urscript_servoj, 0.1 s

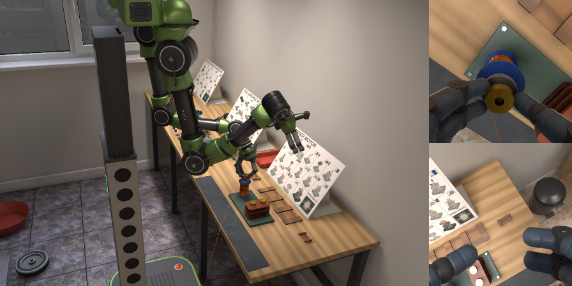R joints 29 5 133 48 -104 102, 503 -335 453, 47 -15 -87, -41 -91 -7, 38, tips 0 -28 129, 12 27 131, -12 27 131. L joints -30 1 89 19 -56 148, 453 -17 144, -2 1 -100, 56 -83 -2, 23, tips 0 21 145, 12 -19 146, -12 -20 146. Torso joints 819. Base. Camera -197 -1322 1074, 31 83 -47, 94 -34 3
servoj([0.5109, 0.0820, 2.3183, 0.8406, -1.8150, 1.7792]) # right
rq_move(179) # right
set_thumb([0.000, -0.028, 0.129]) # right
set_index([0.012, 0.027, 0.131]) # right
set_middle([-0.012, 0.027, 0.131]) # right
servoj([-0.5234, 0.0192, 1.5492, 0.3403, -0.9749, 2.5774]) # left
rq_move(209) # left
set_thumb([0.000, 0.021, 0.145]) # left
set_index([0.012, -0.019, 0.146]) # left
set_middle([-0.012, -0.020, 0.146]) # left
set_torso([0.819])
set_base([0.000, 0.000, 0.0000])

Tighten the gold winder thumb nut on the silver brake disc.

servoj([0.5101, 0.0823, 2.3175, 0.8400, -1.8145, 1.7793]) # right
rq_move(178) # right
set_middle([-0.012, 0.027, 0.130]) # right
servoj([-0.5605, -0.0026, 1.5718, 0.1576, -0.8915, 2.8786]) # left
rq_move(239) # left
set_thumb([0.000, 0.009, 0.141]) # left
set_index([0.012, -0.010, 0.143]) # left
set_middle([-0.012, -0.012, 0.144]) # left
set_base([0.000, 0.000, 0.0002])
